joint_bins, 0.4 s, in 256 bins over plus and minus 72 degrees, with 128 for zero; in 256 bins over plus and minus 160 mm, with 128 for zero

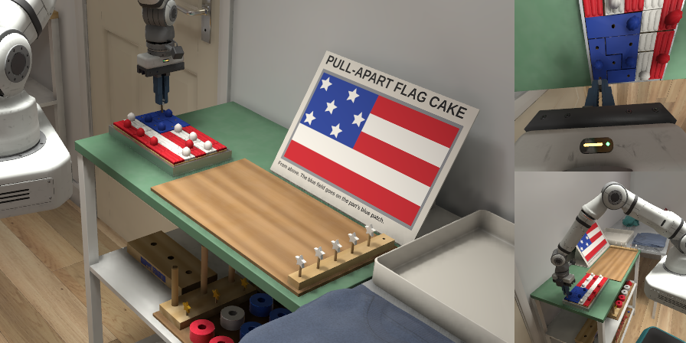R joints -41 53 88 -2 39 120, 516 392 73, 1 -3 -100, -97 -22 0, 6. Torso joints 583. Base. Camera -118 -1354 803, 42 79 -45, 89 -44 5

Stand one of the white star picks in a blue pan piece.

128 128 128 128 128 128 50 128 128 128 128
